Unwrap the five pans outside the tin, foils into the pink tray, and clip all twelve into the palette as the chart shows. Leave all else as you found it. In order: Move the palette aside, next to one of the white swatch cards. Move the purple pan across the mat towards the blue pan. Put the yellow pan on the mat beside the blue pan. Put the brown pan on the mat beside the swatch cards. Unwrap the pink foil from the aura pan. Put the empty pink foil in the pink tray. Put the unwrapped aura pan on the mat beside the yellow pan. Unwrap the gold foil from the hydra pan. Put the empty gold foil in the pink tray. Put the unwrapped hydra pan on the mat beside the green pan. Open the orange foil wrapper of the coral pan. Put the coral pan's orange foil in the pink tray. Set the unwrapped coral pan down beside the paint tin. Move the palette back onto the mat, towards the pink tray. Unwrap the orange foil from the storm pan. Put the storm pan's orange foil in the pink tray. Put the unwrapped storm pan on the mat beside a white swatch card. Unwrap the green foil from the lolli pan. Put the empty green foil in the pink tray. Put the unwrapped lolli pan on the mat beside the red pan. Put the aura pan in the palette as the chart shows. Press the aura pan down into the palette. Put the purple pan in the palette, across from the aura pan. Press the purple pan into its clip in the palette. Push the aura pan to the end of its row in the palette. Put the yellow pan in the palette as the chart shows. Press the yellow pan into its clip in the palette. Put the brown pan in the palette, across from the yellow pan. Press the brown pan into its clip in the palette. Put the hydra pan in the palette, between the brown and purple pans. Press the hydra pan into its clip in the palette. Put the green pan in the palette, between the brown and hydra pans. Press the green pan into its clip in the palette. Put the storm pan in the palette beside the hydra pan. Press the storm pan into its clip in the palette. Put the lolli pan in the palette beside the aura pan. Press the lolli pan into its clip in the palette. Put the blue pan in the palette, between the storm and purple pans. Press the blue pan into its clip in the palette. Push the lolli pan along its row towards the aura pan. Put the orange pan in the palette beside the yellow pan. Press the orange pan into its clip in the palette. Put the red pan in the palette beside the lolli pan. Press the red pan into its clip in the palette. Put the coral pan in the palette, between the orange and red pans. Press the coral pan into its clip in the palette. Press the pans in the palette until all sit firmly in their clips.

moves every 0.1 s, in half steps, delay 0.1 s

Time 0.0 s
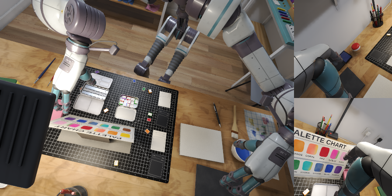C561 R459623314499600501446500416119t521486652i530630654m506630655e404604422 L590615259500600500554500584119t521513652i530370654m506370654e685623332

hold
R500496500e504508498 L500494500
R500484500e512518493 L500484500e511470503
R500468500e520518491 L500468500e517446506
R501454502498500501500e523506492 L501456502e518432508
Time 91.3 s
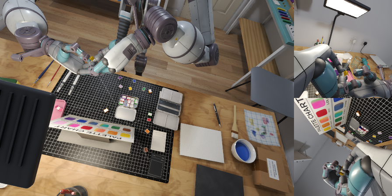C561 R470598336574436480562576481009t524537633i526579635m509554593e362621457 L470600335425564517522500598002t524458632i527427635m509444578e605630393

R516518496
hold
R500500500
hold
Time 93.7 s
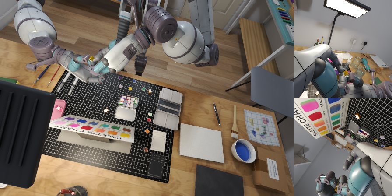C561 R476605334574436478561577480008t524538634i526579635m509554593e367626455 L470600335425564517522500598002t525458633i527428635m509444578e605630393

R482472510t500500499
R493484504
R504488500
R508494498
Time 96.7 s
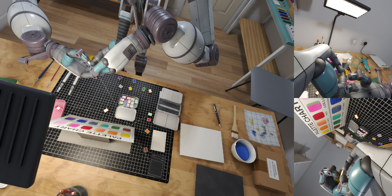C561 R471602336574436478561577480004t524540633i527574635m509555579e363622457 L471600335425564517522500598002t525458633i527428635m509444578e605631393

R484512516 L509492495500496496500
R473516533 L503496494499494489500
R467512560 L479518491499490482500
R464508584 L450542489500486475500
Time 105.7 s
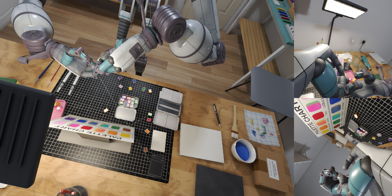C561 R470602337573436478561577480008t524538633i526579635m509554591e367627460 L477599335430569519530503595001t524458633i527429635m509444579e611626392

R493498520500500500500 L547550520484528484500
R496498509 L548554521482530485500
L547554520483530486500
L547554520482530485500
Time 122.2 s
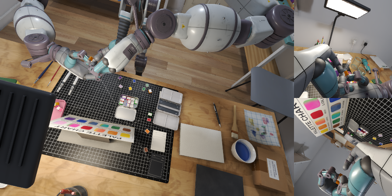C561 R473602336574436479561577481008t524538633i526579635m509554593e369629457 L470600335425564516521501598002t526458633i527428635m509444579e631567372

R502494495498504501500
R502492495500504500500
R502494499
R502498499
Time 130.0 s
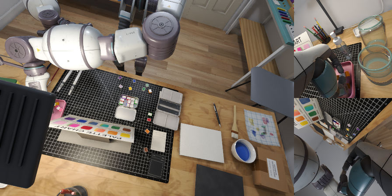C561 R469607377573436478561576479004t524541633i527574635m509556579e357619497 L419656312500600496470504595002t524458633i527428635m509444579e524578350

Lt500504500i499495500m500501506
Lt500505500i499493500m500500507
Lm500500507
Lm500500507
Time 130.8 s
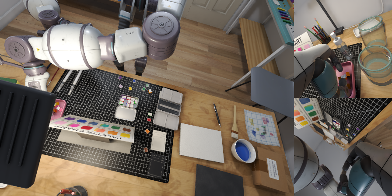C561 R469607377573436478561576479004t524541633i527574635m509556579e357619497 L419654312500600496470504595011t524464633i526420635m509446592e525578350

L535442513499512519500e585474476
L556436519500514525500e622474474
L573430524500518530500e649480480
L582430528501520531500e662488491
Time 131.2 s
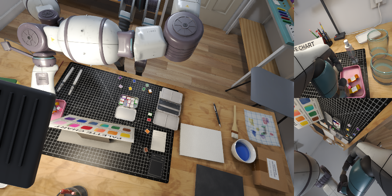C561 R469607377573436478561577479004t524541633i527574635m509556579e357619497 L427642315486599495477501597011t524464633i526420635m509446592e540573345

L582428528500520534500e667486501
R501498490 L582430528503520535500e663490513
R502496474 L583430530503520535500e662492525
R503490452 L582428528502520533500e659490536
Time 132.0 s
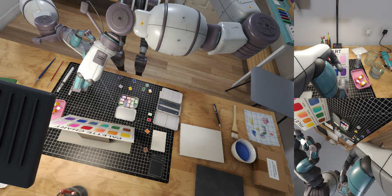C561 R471604362573436478561576480004t524541633i527574635m509556579e360623484 L458612327443582505506498600011t524464633i526420635m509446592e603568354

R509478401 L578432525500520534500
R510482410 L564446524501518531500
R509486424 L539466522502514524500
R505488443 L513490516502510515500e533498527
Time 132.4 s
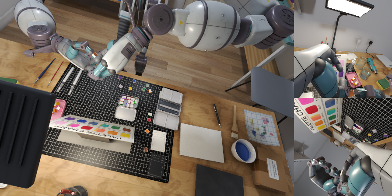C561 R474600343574436479561577480004t524541633i527574635m509556579e365627465 L472600333428568513518500598011t524464633i526420635m509446592e628566369

R501492461 L491508509e505504504
R501496477 L484512504502502504500
hold
hold
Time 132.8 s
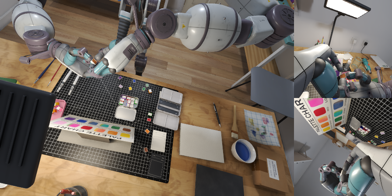C561 R474599335573436478561577480004t524541633i527574635m509556579e368627457 L470600335425565516522500598011t524464633i526420635m509446592e631567371

hold
hold
Lt500497500i501504500
Lt500495500i501505500
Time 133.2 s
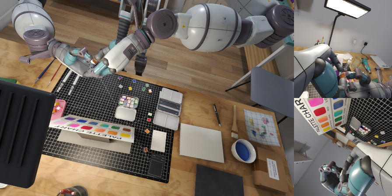C561 R474599335574436478561577480004t524541633i527574635m509556579e368627457 L470600335425564516522500598011t524464633i526420635m509446592e631567371

Li501505500
Lt500497500i500505500
Lt500501500i500505500
Lt500503500i500505500
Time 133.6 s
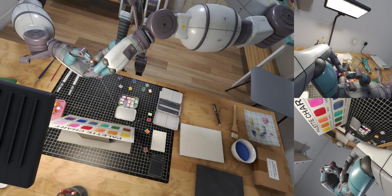C561 R474599335574436478561577480004t524541633i527574635m509556579e367627457 L470600335425564517522500598003t524460634i527426636m509446592e631567371

Li501505500
Li501505500
Lt500497499i500501499
Lt500494498i500502497m500500497
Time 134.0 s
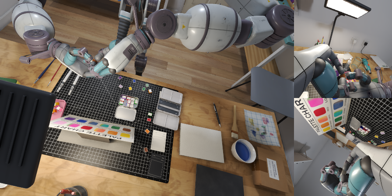C561 R474599335574436478561577480004t524541633i527574635m509556579e367627457 L470600334425564516522500598004t524462634i528431636m509446592e631567371

Lt501492498i501503497m500501496
Lt501494498
Li501506498m500500496
Lm500500496
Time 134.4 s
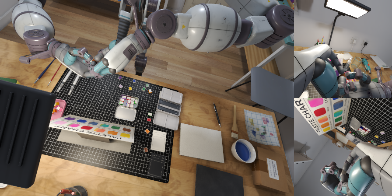C561 R474599335574436478561577480004t524541633i527574635m509556579e367627457 L470600335425564517522500598000t524459633i528430635m509446589e631567371

Lm500500496
Li501506497m500500496
hold
Rt500503498i500497499 Lm500500496
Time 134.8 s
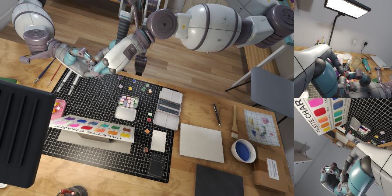C561 R474599335574436478561577480004t524541633i527574635m509556579e367627457 L470600335425564517522500598000t524459633i527430636m509446583e631567372

Rt500500501i500499500
Rt500499500i500501500
Rt500499500 Lm500499498
Rt500499500i500501500
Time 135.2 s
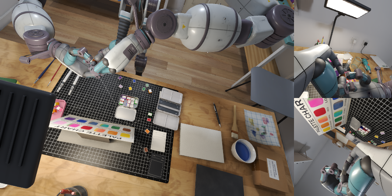C561 R474599335574436478561577480005t524540633i527575635m509556579e367627457 L470600335425564517522500598000t524459633i527431636m509446580e631567372

Rt500498500i500501500
Ri500502500
Rt501498500i500502500
hold
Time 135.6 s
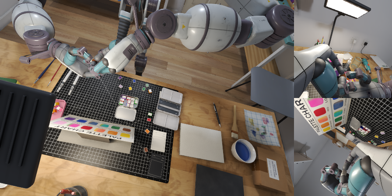C561 R474599335574436478561577480008t524538633i527577635m509556579e367627457 L470600335425564517522500598001t524459633i527431636m509445579e631567371

Rm500499505
R492506502m500498509 L508494498499502498500
R478518505t499500500m500498509 L519482494498508496500
R464526509495498503500i499501500m499500507 L530484493496514493500
R457524510483496507500m499500505 L532500496491520491500
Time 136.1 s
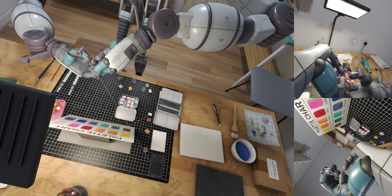C561 R472600336574436478561577480008t525537633i527578635m509554587e367627458 L472599334426565518524500597001t524459633i527431636m509445579e632565372

R455518509475492509500i500501500m500500504 L531522499487526489500
R452514508467490511500 L531538499484530488500
R451512506466490512500 L531546499483532489500e514468508
R452512508465490515500 L530548501482532487500
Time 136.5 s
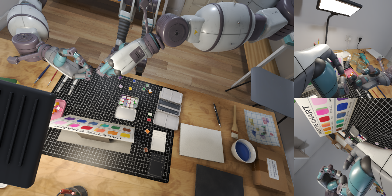C561 R463604338578438491557576470009t524537633i526579635m509554592e368628461 L479602334435572524540506591001t524459633i527431636m509445579e637559375

R450512509465488515500e495492491 L530546501482532487500
R449510507464488513500e494490489 L531548503483532486500
R449510507464490513500 L531550503483532486500
R452512508464490513500 L531550503483532486500
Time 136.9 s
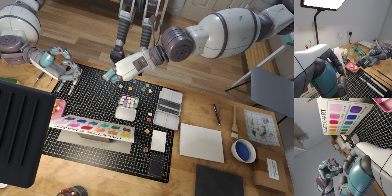C561 R453607341584446512553572456009t524537633i526579635m509554592e367627460 L486613335448581527561513578001t524459633i527431636m509445579e638553376

R451510511465488515500 L530548504482532487500
R451510511465488515500 L530548504482532487500
R450508509465490515500 L530550504482532487500
R452508508464490513500 L530550504483532486500
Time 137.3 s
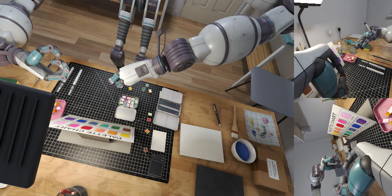C561 R443610344587460530550564442009t524537633i526579635m509554592e366626458 L493623336461588526578516561001t524459633i527431636m509445579e639553376

R453510510464488513500 L531550506483532486500
R454510512467488514500 L531550506483532486500
R457506510468490513500 L531550506482532487500e494512497
R462506510472490511500m500500501 L529550507482532487500e493508495
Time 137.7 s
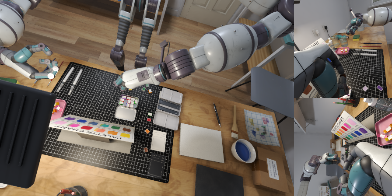C561 R433613347587478545549553431009t524537633i526579635m509554592e365624456 L499634336475594522591515540001t524459633i527431636m509445579e639557376

R472506507477492508500 L531550506482532487500
R478506505485494506500 L531550506483532486500
R488502502491496505500 L531550506483532486500
L529548507483532486500
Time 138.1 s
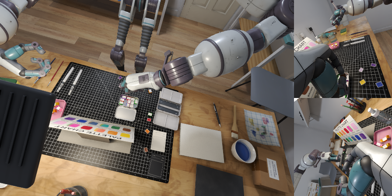C561 R426615348585491552550544425009t524537633i526579635m509554593e363622454 L506645338487598514598510516001t524459633i527431636m509445579e638560376

L523552505484530488500
L516558505484524493500e489514492
R500500500 L508554502489520497500e489514492
L505544502492514498500
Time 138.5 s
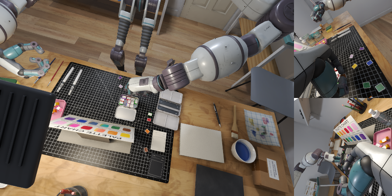C561 R426615349585493552550543425009t524537633i526579635m509554593e363621454 L511656338496600504600504494001t524459633i527431636m509445579e636563375

L501530502496508500500
hold
L500504500
hold
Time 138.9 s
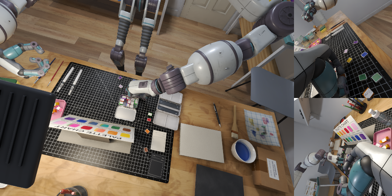C561 R426615349585493553550543425009t524537633i526579635m509554593e363621454 L512662338496600500599504487001t524459632i527431636m509445579e635565374

hold
L500500500
hold
hold
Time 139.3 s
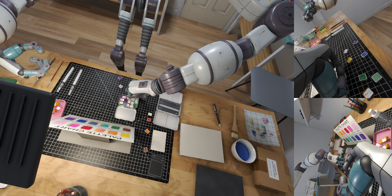C561 R425615349585493553550543425009t524537633i526579635m509554593e363621454 L512662338496600500599504487001t524459632i527431636m509445579e635565374

hold
L500500500
hold
hold
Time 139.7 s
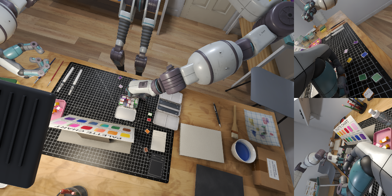C561 R425615349585493553550543425009t524537633i526579635m509554593e363621454 L512661338496600500599504487001t524459633i527431636m509445579e635565374

hold
Rt500502500i500498500 Lt500496499i500504498m500499500
Rm500500499 Lt500499500i500501500m500499500
Rt501504499i501496499m500500497 Lt500501500i500499500m500501500
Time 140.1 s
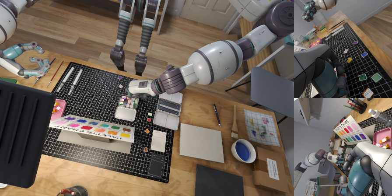C561 R425615349585493553550543425008t524538633i526579635m509554593e363621454 L512661338496600500599504487001t524459633i527431636m509445579e635565374

Rt500499500i500499500m500501500 Lm500501500
Rt500502499i500498499m500500499 Lt500502500i500499500
Rt500499501i499501501m500500502 Lt500502500i500498500
Lt500504500i499496500
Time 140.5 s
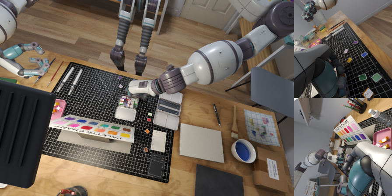C561 R425615349585493552550543425005t524539633i527576635m509554592e363621454 L512661338496600500599504487002t524460633i527430636m509445579e635565374

Lt500505500i499492500m500500505
Ri500501500 Lt500503501i499492500m500500507
Lt500500501m500499509
R504502498498500501500 L500496500t500498500m500500508
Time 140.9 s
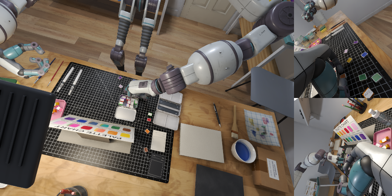C561 R425615349585493553550543425006t524539633i526577636m509554593e363621454 L512661338496600500599504487010t524465633i526423636m509446583e635565374

R518504495492498502500 L500482500m500500506
R535508492487494505500 L506466499497500499500m500500504
R554514486482488508500 L527456494494500501500
R568518483475484509500 L554458491492500502500
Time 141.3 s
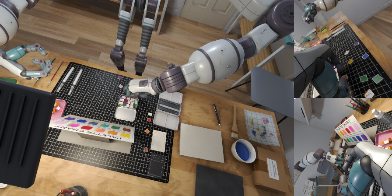C561 R429616348584497554551540424006t524539633i526577635m509554593e365622452 L512658338497600500599503487010t524463633i526420636m509445591e636564375

R582522480472484511500 L585472485493500504500e556478556
R589522478468484513500 L604488481492500502500e558482564
R590522478467482514500 L611496478492500502500e558484568
R590522478467482514500 L610496480492500502500
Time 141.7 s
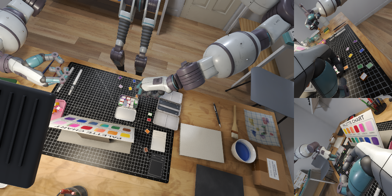C561 R444621344577514562557529423006t524539633i526577635m509554593e372625442 L528652335495600494599504487010t524463633i526420636m509445592e647560386

R589524478468482513500 L611494478492500502500m500500501
R590522480468482513500 L609494479492500502500
R590522480467482514500 L610496480492500502500
R591524479467482514500 L606496480492500502500
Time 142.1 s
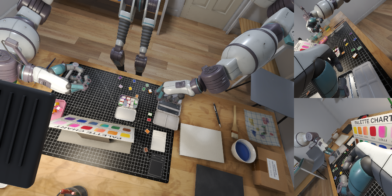C561 R462627340566535567565517426006t524539633i526577635m509554593e381627431 L550651330492599488599506487010t524463633i526420636m509445593e657557400

R592524481466482512500e542498452 L593496483491500500500
R591524482466482512500 L576496485493500499500
R590522480466482512500 L556498490496498500500
R591524482467482514500 L537500493
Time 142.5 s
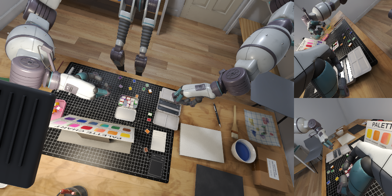C561 R481632336553556564574506433006t524539633i526577635m509554593e391627420 L569650326491598482599507486010t524463633i526420636m509445593e663555411

R591524482467482514500 L519500497
R591524482467484514500
R589524483466484512500
R590522485466482512500
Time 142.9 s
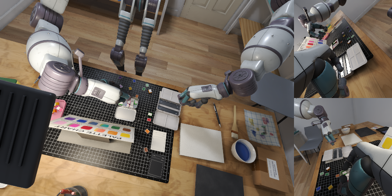C561 R499638332539574554582499443006t524539633i526577635m509554593e401627411 L574650325491598481599507487010t524463633i526420636m509445593e664554413

R591524486466482512500
R592524484466482512500
R590526485467482511500
R585526485468484513500e548488467
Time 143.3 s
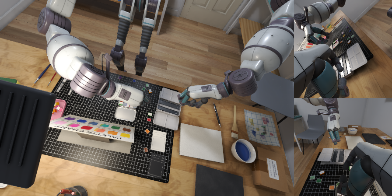C561 R517644328525588539589494456006t524539633i526577635m509554593e413626404 L574650325491598481599507487010t524463633i526420636m509445593e664554413

R577522487472486511500
R563518490475488509500
R546514493481490506500
R531508494486494503500
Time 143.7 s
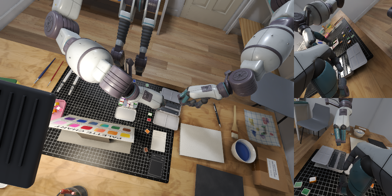C561 R532649325515596523594494468006t524539633i526577635m509554593e423624397 L574650325491598481599507487010t524463633i526420636m509445593e664555413

R515504498
hold
hold
R508514502500502500500 L489512501498504501500t500499500i500502499
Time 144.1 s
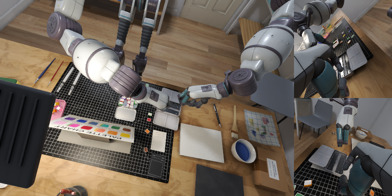C561 R536650324512598518595493471006t524539633i526577635m509554593e425623396 L574650325491598481599507487010t524463633i526420636m509445593e664555413

R519528505500504500500 L481526503498508501500m500500499e491502480
R524540507500506500500 L478540505500508500500t501497499i501504498m500500497e488506475
R521542505498506501500 L479540503500508500500t500498500i500501500m499500500
R514538504 L486540503t500499500i500501500
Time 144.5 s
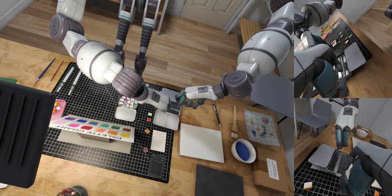C561 R539655325513598518595493468006t524539633i526577635m509554593e427626398 L571654326490598481598507483008t524462633i526422635m509445592e663555410

R506532503 L495532503t500501501i500499501m500500502
R500518500 Li500501500
R500506500500500500500 L501506502t500500501i500500501
L500500500t500499500
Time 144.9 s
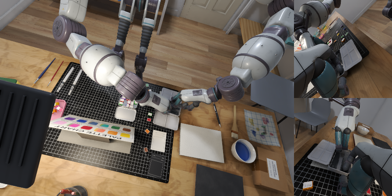C561 R541662325513598517594493467006t524539633i526577635m509554593e429628400 L569661326489598481598507481007t524461633i527423635m509445593e661558407

hold
Rt500502500i500498500 Lt500498500i500502500
Rt500505500i501495500 Lt500495500i501505500
Rt500505500
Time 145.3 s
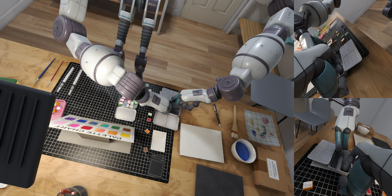C561 R541661325513598517594494467006t524540633i526577635m509554593e429628399 L569661326489598481598507481006t524460633i526423636m509445593e661558407

Rt500504500i501495500 Lt500496500i501505500
Rt500503500i500495500 Lt499497500i500505500
Rt500503500i500495500 Lt500497500i500505500
Rt500503500i500495500 Lt500496500i500505500
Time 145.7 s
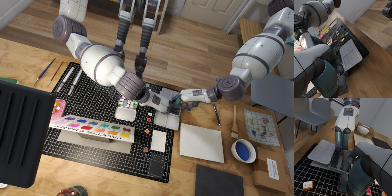C561 R541661325513598517594493467000t524545634i527571636m509554593e429628399 L569661326489598481598507481000t524455634i527429636m509445593e661558407

Rt500504500i500500499 Lt500496500i500504500
Rt500504500i500501500 Lt500496500i500501500
Rt500500499i500499499 Lt500499498i500503498
Rt500503498i501494498m500500498 Lt501495496i501506496m500500497
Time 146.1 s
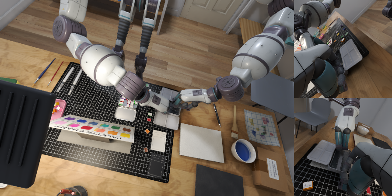C561 R541661325513598517594494467000t524549634i527569636m509554593e429628399 L569661327489598481598507481000t524452634i527433636m509445593e661558407

Rt501506495i502490495m500499496 Lt501492495i502510494m500501496
Rt501509495i502489494
Rm500500496 Lt501494497i502508496m500500496
R496486500i502490495m500500496 L500486500t501493496i502509495m500500496
R496468500m500500496 L496468502t501491495i502510494m500500496
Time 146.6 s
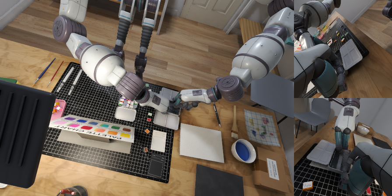C561 R541661325513598517594494467000t524549632i528566635m509553589e429628399 L569661326489598481598507481000t524451632i528434635m509446589e661558407

R484448500500496500500t502509495m500500496 L485450506500496500500t501491496m500500496
R469440501500490500500m500500496 L470440512500492500500i501511494m500500496
R450446505500490500500 L450446514500492500500m500500496
R434464509m500500496 L435462515501494502500i502510494m500500496
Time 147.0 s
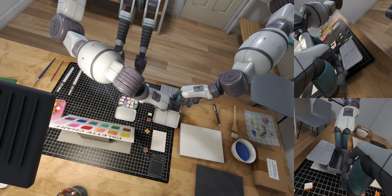C561 R538653325512598517595493470000t524549633i528566635m509554584e426625397 L566652328490598481598507484000t524451632i528434636m509446583e662555410

R423480510503498501500e441490517 L424482515m500499497
R418492513e437494523 L419494515t502493496i502509494
R418498513m500502498e438498528 L417498516t502492496i502510494m500499499
R417502516 L418500518t502491495i502511493
